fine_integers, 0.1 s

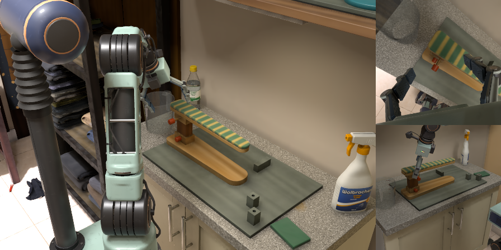R 438 367 199, 43 2 -90, 70 -64 32, 120. Base. Camera -314 -647 865, 54 66 -51, 77 -64 -1
43765,36701,19922,26345,12357,5998,11985,0,0,0

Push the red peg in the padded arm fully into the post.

44564,36665,19922,25855,14494,4959,11987,6,2,0
